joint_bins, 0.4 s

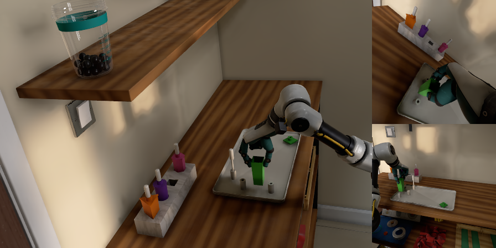R joints 11 25 126 17 -97 20, 447 -320 109, 0 0 -100, 99 -14 0, 27, tips 14 26 124, 24 67 126, 7 69 125, -10 40 62, -21 39 55. Torso joints 370. Base. Camera 330 637 758, 28 -84 -46, -96 -25 -14

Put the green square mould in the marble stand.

129 128 128 129 127 128 34 128 128 128 128 128 128 128 128 128 128 128 125 127 129 126 128 128 128 128
